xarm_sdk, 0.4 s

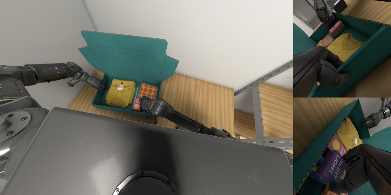R 329 48 889, 40 -16 -90, 16 98 -11, 51, tips 13 6 105, 18 69 105, 3 70 105, -10 71 102, -23 67 91. L 388 408 865, 0 -4 -100, 4 100 -4, 5, tips 13 -31 104, 18 -49 105, 3 -49 104, -11 -48 103, -24 -47 92. Base. Camera 111 13 1491, 40 7 -91, 18 -98 0
right.set_servo_cartesian([329.0, 47.8, 889.3, -173.2, 24.5, 173.4])
right.set_gripper_position(535)
right.move_thumb(13.2, 6.4, 104.6)
right.move_index(17.5, 69.1, 105.5)
right.move_middle(2.9, 70.4, 105.1)
right.move_ring(-10.0, 71.3, 102.2)
right.move_little(-23.0, 66.6, 91.4)
left.set_servo_cartesian([387.6, 407.9, 865.2, -177.7, 0.0, 177.7])
left.set_gripper_position(55)
left.move_thumb(13.0, -31.5, 103.7)
left.move_index(17.7, -49.3, 105.3)
left.move_middle(3.0, -49.2, 103.9)
left.move_ring(-10.7, -48.4, 102.5)
left.move_little(-23.6, -47.4, 91.5)
base.move(0.0, 0.0, 0.0)

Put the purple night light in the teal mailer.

right.set_servo_cartesian([328.6, 46.2, 877.7, -173.2, 24.5, 173.4])
right.set_gripper_position(377)
right.move_thumb(12.2, 24.4, 103.6)
right.move_index(17.4, 59.2, 104.6)
right.move_middle(3.1, 63.7, 104.2)
right.move_ring(-10.5, 69.1, 102.1)
right.move_little(-23.0, 66.4, 91.4)
left.set_servo_cartesian([387.6, 408.0, 865.8, -177.7, 0.0, 177.9])
left.set_gripper_position(0)
left.move_thumb(13.2, -45.3, 98.1)
left.move_index(17.3, -42.3, 102.9)
left.move_middle(3.7, -45.4, 101.9)
left.move_ring(-10.1, -45.7, 101.8)
left.move_little(-23.0, -45.5, 90.9)
